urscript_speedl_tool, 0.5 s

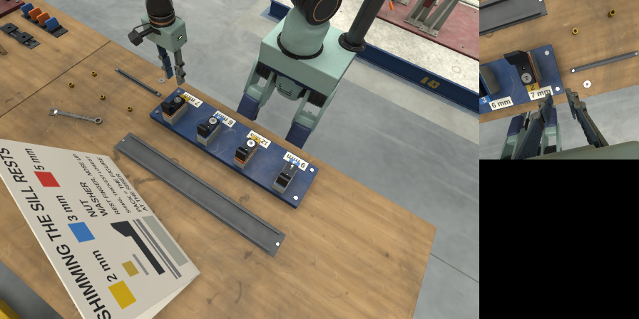R -156 595 600, 1 100 1, -83 1 55, 33. Base. Camera 689, 7 88 47, 100 -8 0

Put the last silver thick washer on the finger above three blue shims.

speedl(in_tool([-0.027, 0.157, 0.094, 0.01, 0.01, 0.00]), a=5)
rq_move(194)
set_base([0.000, 0.000, 0.000])
